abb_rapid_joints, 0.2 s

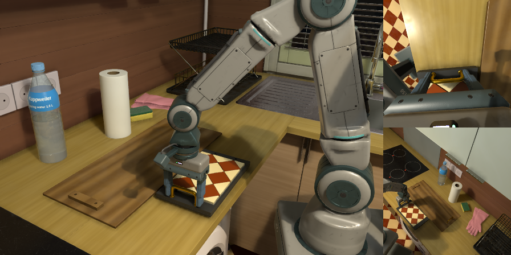R joints 16 11 13 130 -4 40 -69, 414 -29 38, 0 0 -100, 93 -37 0, 78. Torso joints 489. Base. Camera 320 667 559, 10 -90 -43, -99 -12 2
MoveAbsJ [16.3,10.7,12.8,130.1,-4.0,39.8,-68.8], vmax, fine, tool0;
g_MoveTo 77.5;
Set_torso [488.9];
Set_base [0.0,0.0,0.0];

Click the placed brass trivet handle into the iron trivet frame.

MoveAbsJ [16.2,11.3,12.8,130.5,-4.3,38.7,-68.5], vmax, fine, tool0;
g_MoveTo 67.5;
Set_torso [487.1];
Set_base [0.2,0.0,0.0];
